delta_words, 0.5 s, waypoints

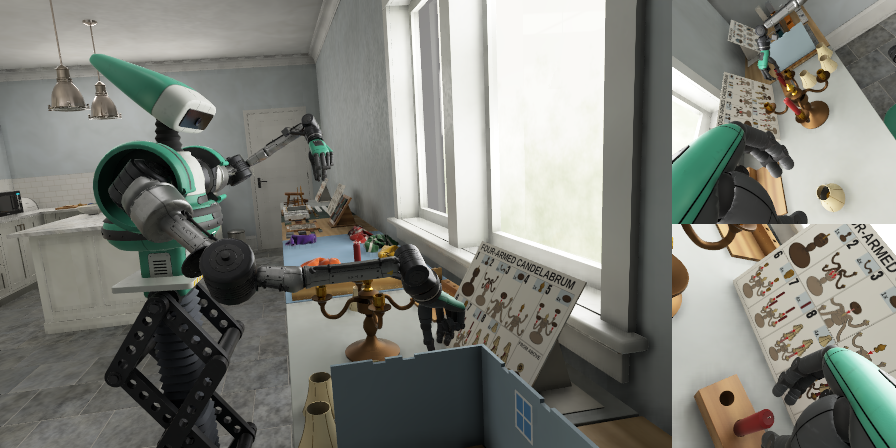R 182 406 861, 0 100 0, 69 1 73, 34, tips 15 22 125, 24 71 126, 6 71 125, -10 40 66, -21 39 60. L -68 72 1553, 0 100 0, -32 0 95, 41, tips 15 -19 124, 24 -75 126, 6 -75 125, -10 -40 66, -21 -39 60. Base. Camera 538, -1 16 99, 100 8 0

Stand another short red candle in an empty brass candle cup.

R down 34 away 1 close 1t500500500i500500500m500500500r500500500l500500500 L open 1t500500500i500500500m500500500r500500499l500500500 B500500500
